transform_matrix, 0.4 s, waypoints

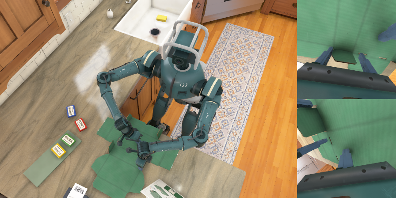R 484 -13 16, -4 57 -82, 6 -81 -58, 0. L 569 64 32, 1 0 -100, -100 -7 -1, 81. Base. Camera 916 343 1402, -45 -30 -84, -53 85 -2
right matrix: 0.997 0.063 -0.043 0.484 0.076 -0.815 0.575 -0.013 0.001 -0.576 -0.817 0.016; gripper: 0.000
left matrix: 0.075 -0.997 0.011 0.569 -0.997 -0.075 -0.002 0.064 0.003 -0.011 -1.000 0.032; gripper: 0.081
base: 0.000 0.000 0.000

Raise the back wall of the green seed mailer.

right matrix: 0.997 0.061 -0.043 0.484 0.075 -0.820 0.567 -0.014 -0.001 -0.569 -0.823 0.009
left matrix: 0.074 -0.997 -0.007 0.559 -0.997 -0.074 -0.010 0.062 0.009 0.008 -1.000 0.047; gripper: 0.080
